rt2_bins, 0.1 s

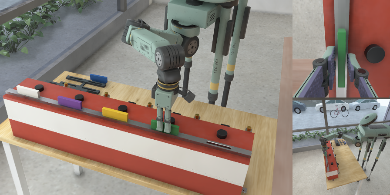R 773 228 1004, -1 0 -100, -98 -22 0, 20. Base. Camera 1514 627 1679, -69 -45 -56, -55 83 2

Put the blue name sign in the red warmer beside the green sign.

0 128 128 128 128 128 128 213 128 128 128
